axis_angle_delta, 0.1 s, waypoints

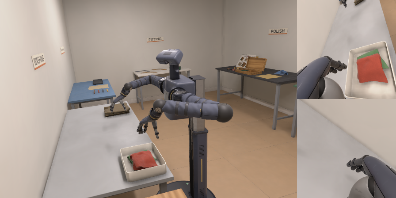R 477 -328 223, 0 0 -100, 100 0 0, 96, tips 15 -12 123, 21 106 124, 4 106 125, -13 107 122, -27 103 103. L 293 329 283, 1 0 -100, -59 80 -1, 96, tips 15 12 123, 21 -102 126, 4 -106 125, -13 -107 122, -28 -104 102. Base. Camera 421 1456 835, -11 -95 -29, -99 14 -8

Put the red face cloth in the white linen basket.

done
